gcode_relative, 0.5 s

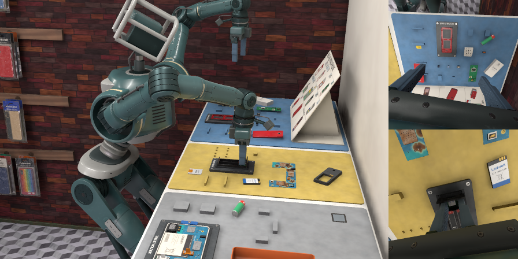R 456 -116 32, 1 0 -100, 19 -98 0, 22. L 299 353 269, 0 0 -100, 0 100 0, 110. Base. Camera 847 -1587 716, -33 87 -36, 93 36 0

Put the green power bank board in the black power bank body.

T1 G91 G1 X0.2 Y-1.4 Z19.7 A-0.1 B0.4 C0.0 S21.2
